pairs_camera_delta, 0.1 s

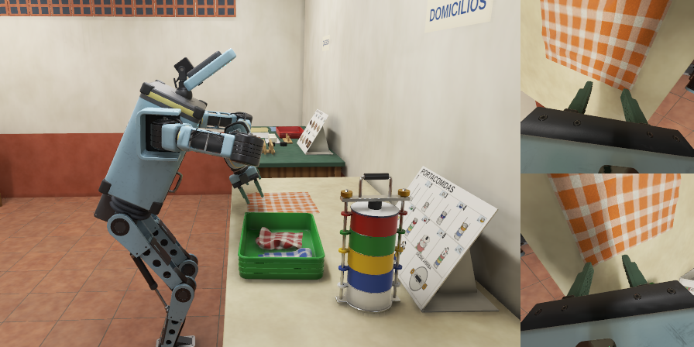R -23 97 1664, 43 88 20, 90 -43 -5, 52. L -33 27 1891, 42 85 31, -90 43 5, 52. Base. Camera 580, 0 -97 -25

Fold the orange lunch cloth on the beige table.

R: position x=+20 y=-9 z=+4 rotation rx=+1.5 ry=-2.4 rz=+5.2 | L: position x=+21 y=-3 z=-5 rotation rx=-2.0 ry=-0.3 rz=+4.9 | base forward=+0 left=+0 turn_left=+0.0
